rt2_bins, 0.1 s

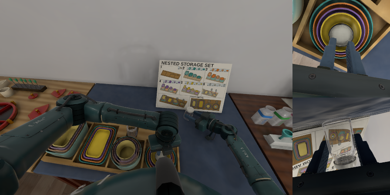R 588 -183 43, 68 68 -29, -71 71 0, 46. L 329 -26 81, 1 0 -100, 34 -94 1, 19. Base. Head 8 43. Camera 111 11 592, 72 10 -68, 14 -99 0

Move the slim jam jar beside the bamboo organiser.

0 125 131 132 128 128 130 173 133 128 132 128 130 117 118 128 128 128 128 128
